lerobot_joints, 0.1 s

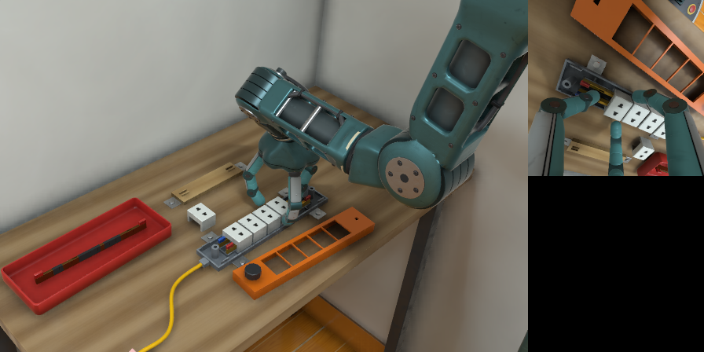R joints -4 4 88 -38 -93 -89, 403 -37 32, 0 4 -100, -3 100 4, 57, tips 0 -37 152, 32 18 153, -32 19 152. Torso joints 734. Base. Camera -174 577 733, 57 -56 -61, -67 -74 5
{"j1.pos": -4.4, "j2.pos": 3.9, "j3.pos": 88.3, "j4.pos": -37.7, "j5.pos": -93.0, "j6.pos": -89.2, "grip.pos": 39, "thumb_x.pos": 0.0, "thumb_y.pos": -36.6, "thumb_z.pos": 152.3, "index_x.pos": 31.8, "index_y.pos": 18.3, "index_z.pos": 152.8, "middle_x.pos": -32.3, "middle_y.pos": 18.6, "middle_z.pos": 152.4, "t1.pos": 734.2, "forward.pos": 0.0, "left.pos": 0.0, "turn_left.pos": 0.0}

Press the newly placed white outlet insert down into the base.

{"j1.pos": -4.3, "j2.pos": 3.7, "j3.pos": 91.4, "j4.pos": -37.8, "j5.pos": -95.3, "j6.pos": -91.1, "grip.pos": 39, "thumb_x.pos": 0.0, "thumb_y.pos": -36.5, "thumb_z.pos": 152.1, "index_x.pos": 31.6, "index_y.pos": 18.4, "index_z.pos": 152.8, "middle_x.pos": -32.0, "middle_y.pos": 18.6, "middle_z.pos": 152.4, "t1.pos": 734.2, "forward.pos": 0.1, "left.pos": 0.0, "turn_left.pos": 0.0}
